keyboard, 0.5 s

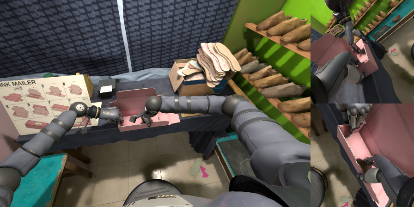R -36 593 338, 20 95 -23, -55 30 78, 51, tips 19 41 125, 21 105 124, 2 110 121, -12 107 122, -28 104 102. L -204 591 354, 23 96 14, -95 25 -17, 0, tips 15 -36 123, 17 -54 124, 6 -45 61, -10 -43 56, -22 -42 51. Base. Head -10 50. Camera 1376, 0 76 64, 100 0 0

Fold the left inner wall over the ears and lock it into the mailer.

R> x15 L> d1 f7 k3 j15
